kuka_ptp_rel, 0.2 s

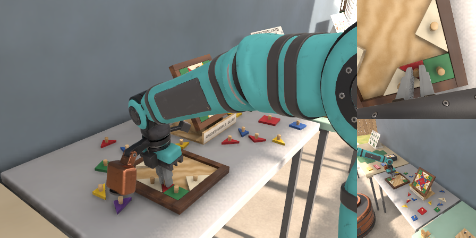R joints 56 2 113 -13 62 -102, 356 -523 38, -13 -16 -98, -78 62 1, 12. Base. Camera 284 209 526, 5 -92 -39, -100 -6 1

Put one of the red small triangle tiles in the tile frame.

PTP_REL {A1 0.04, A2 -0.17, A3 0.24, A4 0.09, A5 -0.48, A6 0.04}
GRIP(26.5)
